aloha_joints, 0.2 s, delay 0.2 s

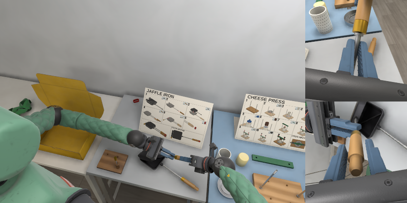R joints 58 83 -83 125 -54 36 -17, 557 -309 216, 14 80 -58, 50 -56 -66, 30. L joints 50 27 -83 115 -139 24 -7, 568 -238 170, 16 -93 -34, -95 -5 -30, 8. Torso joints 843. Base. Camera 45 -408 1136, 61 33 -72, 46 -89 -1
[0.871, 0.468, -1.451, 2.014, -2.421, 0.424, -0.125, 0.07, 1.015, 1.457, -1.444, 2.184, -0.946, 0.633, -0.288, 0.28, 0.843, 0.000, 0.000, 0.000]

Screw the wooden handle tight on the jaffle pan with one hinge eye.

[0.870, 0.468, -1.452, 2.013, -2.421, 0.421, -0.126, 0.00, 0.959, 1.455, -1.385, 2.183, -0.954, 0.641, -1.179, 0.28, 0.843, 0.000, 0.000, 0.000]
